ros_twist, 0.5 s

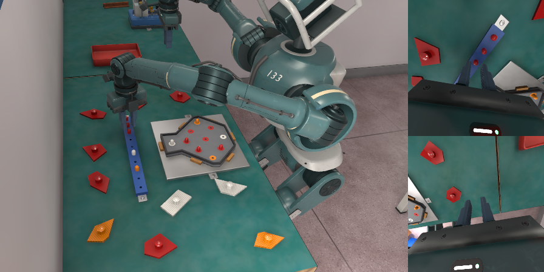R 329 -383 172, 0 0 -100, 1 -100 0, 22. L 516 -81 52, 0 0 -100, -94 -35 0, 22. Base. Camera 588 813 762, -26 -72 -64, -96 28 8

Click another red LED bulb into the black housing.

right_twist: {linear: {x: 0.000, y: 0.000, z: 0.000}, angular: {x: 0.00, y: 0.00, z: 0.00}}
right_gripper: {position: 0.022}
left_twist: {linear: {x: 0.001, y: 0.000, z: -0.045}, angular: {x: 0.00, y: 0.00, z: 0.00}}
left_gripper: {position: 0.022}
cmd_vel: {linear: {x: 0.000, y: 0.000}, angular: {z: 0.000}}
